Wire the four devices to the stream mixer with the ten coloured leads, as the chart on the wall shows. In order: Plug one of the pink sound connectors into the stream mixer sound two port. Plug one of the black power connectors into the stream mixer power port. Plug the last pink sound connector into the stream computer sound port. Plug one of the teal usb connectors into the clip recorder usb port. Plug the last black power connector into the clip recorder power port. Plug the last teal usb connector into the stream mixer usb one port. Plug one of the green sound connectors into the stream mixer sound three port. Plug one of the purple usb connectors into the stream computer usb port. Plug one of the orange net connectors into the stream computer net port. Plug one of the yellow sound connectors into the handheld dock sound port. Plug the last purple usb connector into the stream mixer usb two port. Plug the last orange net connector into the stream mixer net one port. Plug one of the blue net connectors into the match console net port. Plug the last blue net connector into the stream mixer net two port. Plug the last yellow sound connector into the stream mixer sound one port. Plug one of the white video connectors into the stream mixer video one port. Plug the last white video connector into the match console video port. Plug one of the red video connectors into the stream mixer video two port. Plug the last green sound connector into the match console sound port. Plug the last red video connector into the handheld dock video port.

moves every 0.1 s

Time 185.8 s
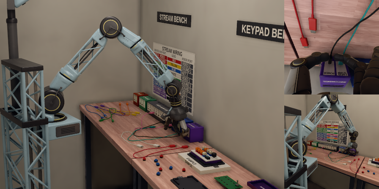C513 R555696834516598508461498592010t500482658i530625657m500516660r470624657e460548839

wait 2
R500500500t500503500m500497500
Rt500504500m500495500
Rt500504500
Rt500504500m500495500
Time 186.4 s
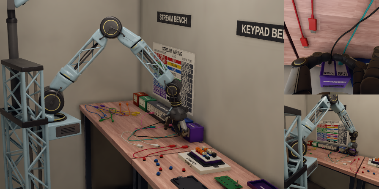C513 R555696834516598508461498592003t500486658i530625657m500512660r470624657e460548839

Rt500504500m500495500
Rt500504500
R501500501t500501500m500499500
R503500502t500501499i500498502m500496498r500498502
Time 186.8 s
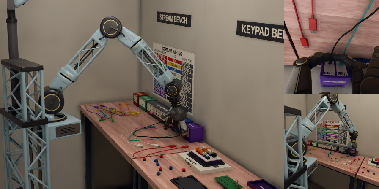C513 R555696834516598508461498592000t500488658i530625657m500509661r470624657e460548839

R505500503t500503498i500494505m500493496r500494505
R506499504t500504497i500493506m500491495r500493506
R508499505i500493506r500492506
R508500506t500504498i500492506r500492506
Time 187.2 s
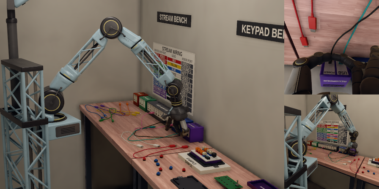C513 R556696834516598508462498592000t500488657i530619662m500507660r470618663e461549839

Ri500492506m500493496r500492506
R507500506500499500500i500492506r500492505
Ri500492505r500492505
Rr500492505
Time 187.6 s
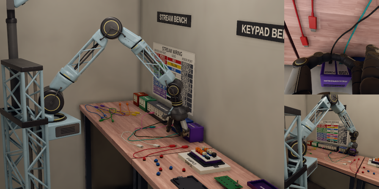C513 R556696834515598508462498592000t500488657i530609669m500507660r470608669e461549839

Ri500497502r500492505
Ri500496502r500492504
Rr500494503
Ri500497501r500495502
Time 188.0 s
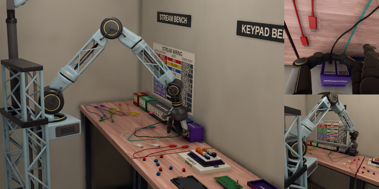C513 R556696834515598508462498592000t500488657i530602673m500507660r470598675e461549839

Ri500497502r500496502
R505500506t500504498i500500499m500495496r500499500
R504500504t500500499i500510494m500500498r500506497
R502500503t500496501i500516490m500506500r500520488e500501505
R500500502t500494501i500516489m500509501r500524484
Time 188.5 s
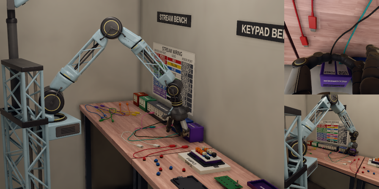C513 R556696835516598508461498592000t500486657i530614666m500510659r470609669e461549840

R498499501t500494501i500512490r500519487
R497499498t500495501i500508493r500511492
R496494498i500511491r500506495
R497485499500500501500t500499500r500502498
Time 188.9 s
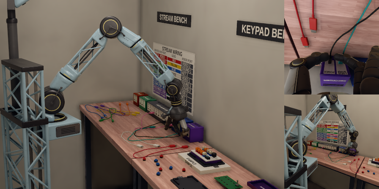C513 R555694834515598508461498592011t500481658i530623659m500516661r470624658e460548840

R497482503499500504500t500498500i500504496m500502499
R496487509498500508500t500495500m500506499r500503497
R490493519497496511500t500494500m500506500
R483495531497491511500
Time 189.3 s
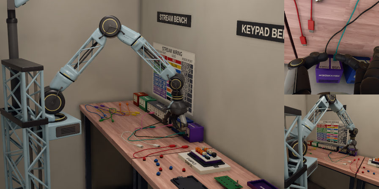C513 R551689839504600506458496591021t500477658i530625657m500521660r470622660e458547843

R476496539497485509500
R471498546498480505500
R468499550499477502500r500504496e483491515
R468499550500475500500e482490515
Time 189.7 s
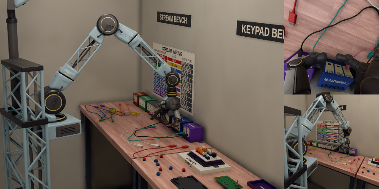C513 R540688858497600503434495575023t500475657i530625657m500522660r470622660e454545850

R468500551500475500500e483491513
R468501549500475501500e484492512
R468500550500475501500e485493512
R468499550501476500500e486494512
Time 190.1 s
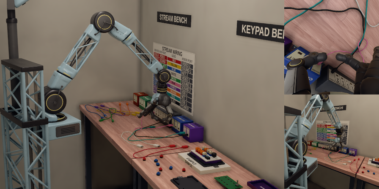C513 R527688879496600502412495547024t500475657i530625657m500522660r470622660e447542855

R468501550501476500500
R468503549500477500500
R471509545500480500500
R476518538500486501500
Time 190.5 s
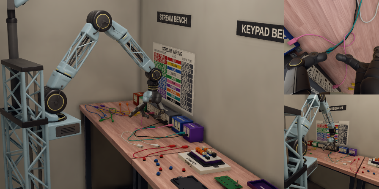C513 R514691898496600501402496517024t500475657i530625657m500522660r470622660e442541861

R482521527500493501500
R490519517
R494512508501499500500
R498506502
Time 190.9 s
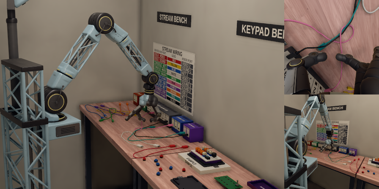C513 R510698905495600500401495513024t500475657i530625657m500522660r470622660e444544866

hold
hold
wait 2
R501506500
R502512499500501500500
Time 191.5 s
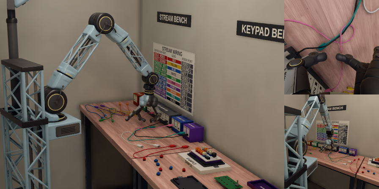C513 R510698905495600501401495513024t500475657i530625657m500522660r470622660e445544866

R503512494500504500500
R503507488500508500500
R504502485500512500500e499500500
R504501486500514501500
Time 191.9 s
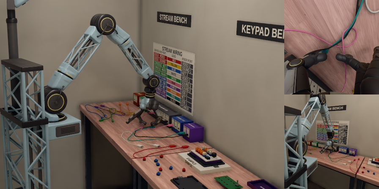C513 R512702901495600501403495523024t500475658i530625657m500522660r470622660e447546866

R503500490500516501500
R503500492501519501500
R502500495501520501500t500501501
R502501495501520502500
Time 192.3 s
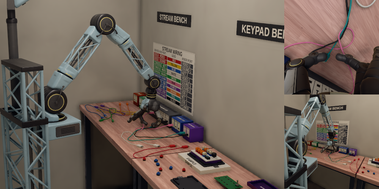C513 R513702898494600503412493547023t500475658i530625657m500522660r470622660e446545866

R502501496501517502500
R502500496501514501500
R501500498501508500500
R500500499500503500500t500499500
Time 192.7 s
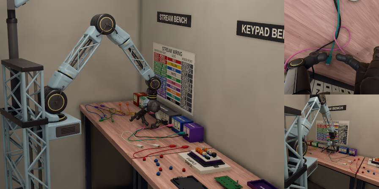C513 R514702896494600506423492563022t500476658i530625657m500522660r470622660e447545866

hold
hold
hold
R501499500502502499500t500499500
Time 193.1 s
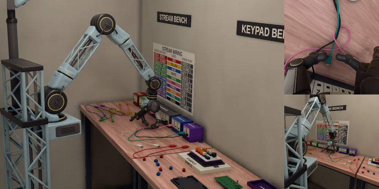C513 R514702896494600505423492564023t500476658i530625657m500522660r470622660e447546866

R502499501503504497500
R502499501505506495500t500498500
R502499502507508493500
R503499502508510492500
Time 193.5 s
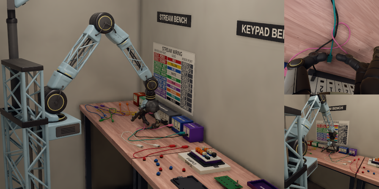C513 R515702897502599513429492570024t500475658i530625657m500522660r470622660e445543863

R503499501508510491500
R502500502507509492500
R502500501506507493500
R501505501504504496500t500501500
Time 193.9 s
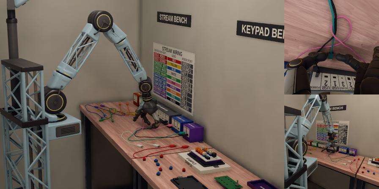C513 R516702898515597521437493578024t500474658i530625657m500522660r470622660e444541857

R501510500
R500508500
R500503500500500499500
hold
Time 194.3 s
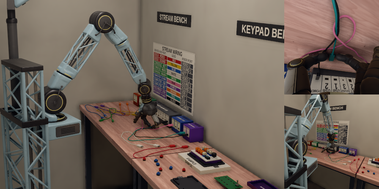C513 R516704898516596522437493578023t500476658i530625657m500522660r470622660e446542856

Rt500501500m500498500r500503497
Rt500505500m500495500
Rm500495500
Rm500495500
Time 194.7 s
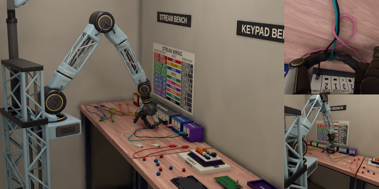C513 R516705898516596522437493578015t500479658i530625657m500518660r470621660e446542856

Rt500503500m500495500
Rt500503500m500495500
Rt500503500m500499500
Rt500502498i500499501m500494497r500503497
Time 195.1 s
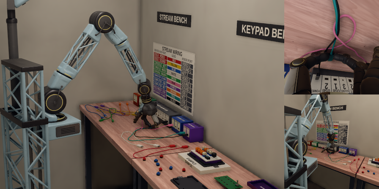C513 R516705898516596522437493578011t500481658i530625657m500515661r470621660e446542856

R500499500t500503498i500496503r500502499
R500493500i500495505r500501499e494496502
R500485500i500495504m500495498e488493502
R500478500t500503499i500495504m500494498r500498502e483490500
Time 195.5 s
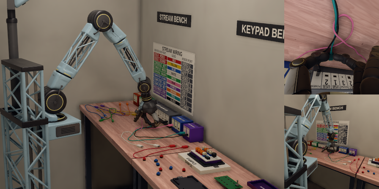C513 R516701898516596522438493578009t500481658i530619662m500513660r470622660e443540857

R500475500t500504498i500498501m500493497r500496503e482489498
R500477500t500505498i500503498e484490498
R500483500i500505496m500492496e488493498
R500491500t500506497m500491495r500496503e494497499
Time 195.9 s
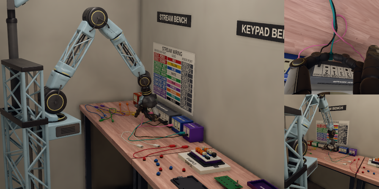C513 R516692898516596522438493578008t500481658i530616665m500513660r470617663e437536856

Rt500507497i500502498m500490495r500495503e498499500
Rm500489494r500495503
hold
R501500501t500508496i500503498m500487493r500498502
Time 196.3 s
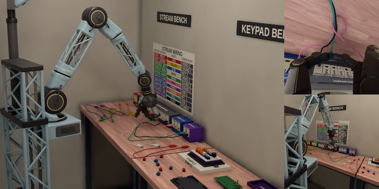C513 R516692898516596522438493578008t500482658i530613667m500513660r470612666e436536855

R503500505499501499500
R503500512498502498500t500509495i500503498m500485492r500498502
R500500523498508497500
R498500531499515498500t500510494m500484491r500498501e488504529
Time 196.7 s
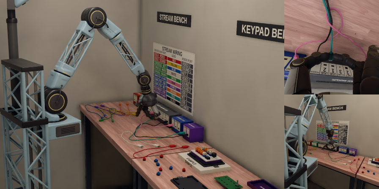C513 R517692905520596518444496583008t500482659i530616665m500513661r470610668e435537861

R504502531499515499500t500511494i500499500r500498501e495508527
R513504525500511499500i500499501m500483490r500498501
R516506516500506500500t500512493i500498501m500482489r500497502
R513504509i500495503m500481489
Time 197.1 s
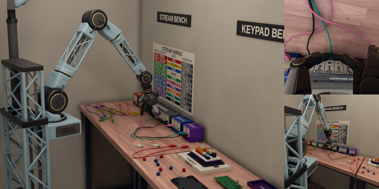C513 R522694914523596514456497590008t500482659i530614666m500513661r470607670e435540871

R508502503i500497502m500481488r500497502
Rt500513492i500495503m500480488r500497501
Ri500494503m500479487
Rt500514491r500498501
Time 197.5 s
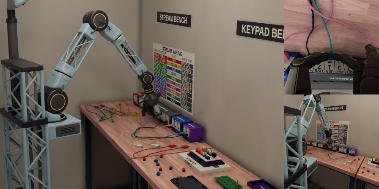C513 R523694914523596514456497590008t500482659i530607670m500513661r470604672e436542872

Ri500494503m500478486r500498501
hold
Rt500515491i500496502m500477485r500498501
hold
R501500500t500516490i500497502m500476484r500497502
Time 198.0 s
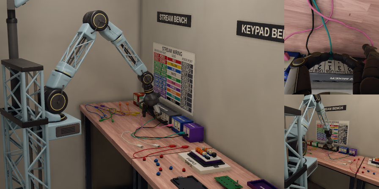C513 R523694914523596515456497590008t500482659i530601673m500513661r470601673e436542872

R503500501499501499500
R506501503t500517489i500497502m500475483r500497502
R507502504498501499500m500474482r500497501
R507502502t500518488i500497501m500473481
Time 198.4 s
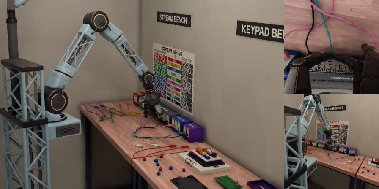C513 R526695915524596512457499590008t500482659i530598675m500513661r470597675e436543874

R505502502i500497501r500498501
R504501501
R503501501r500498501
R502500501
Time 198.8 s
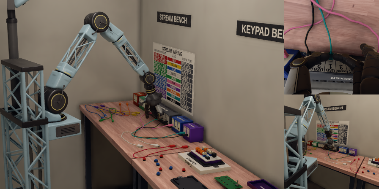C513 R527695916525596512457500590008t500482659i530596675m500513661r470596676e437544875

R503500501
R504501501i500499501
R504500501
R504500502
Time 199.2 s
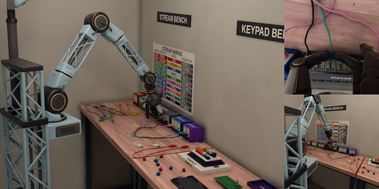C513 R528695916524596512457500590008t500482659i530595676m500513661r470595676e437544876

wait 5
R502500501t500511494m500484491
R501499500t500501499m500498499
Rt500499500m500501500
hold
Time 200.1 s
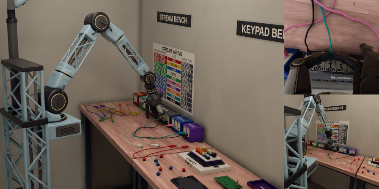C513 R528695916524596512456500590008t500481659i530595676m500513661r470595676e437544875

Rt500498500m500502500
R500500500t500498500
R499500500500501501500t500496500m500503500
R498500500499502502500t500498500m500503500
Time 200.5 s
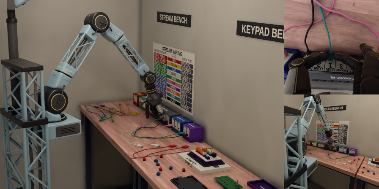C513 R527695916524596512457500590014t500479659i530595676m500515661r470595676e437544876

R497501499499502503500
R496502500499502503500
R497502499499502503500i500505497m500501500r500506497
R497501500499502503500t500501500i500517491r500516491
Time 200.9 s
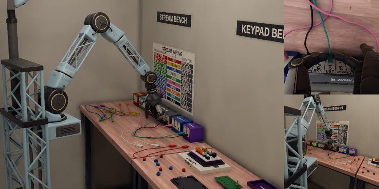C513 R526696916520598510459499591016t500478659i530597675m500517661r470598675e437545877

R497501499499502503500i500517491r500516491
R497501499500501503500i500514492r500513492
R497501499500501503500r500507496
R497501499499501502500i500502498
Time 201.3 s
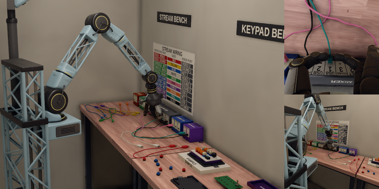C513 R525696915516598509461498592015t500479659i530615666m500518661r470614665e438545877

Ri500501499
Rt500501499i500502498r500502498
Ri500507495m500500499r500506495
Rt500504499i500510492m500496499r500510492
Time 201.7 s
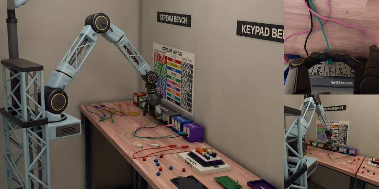C513 R524696915516598508461499592015t500479658i530618662m500517660r470618662e438546878

Rt500505500m500494500
Rt500505500m500495500
Rt500504500m500495500
Rt500504500m500495500
